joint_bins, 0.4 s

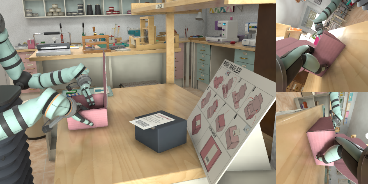R joints 4 13 -10 114 71 -67 -69, 443 -106 805, 65 16 -74, 3 97 24, 6, tips 14 32 104, 17 50 105, 4 51 105. L joints 16 22 -10 99 102 -79 -59, 446 107 804, 30 -42 -85, 1 90 -44, 13, tips 12 -29 103, 17 -54 104, 3 -55 105. Torso joints 242. Base. Camera 458 -1001 1142, 17 95 -26, 98 -18 -3

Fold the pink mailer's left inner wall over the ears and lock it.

128 128 128 128 128 128 128 0 128 128 128 128 128 128 128 128 128 141 136 107 147 81 118 173 48 126 144 134 128 117 132 128 123 131 128 128 128 128
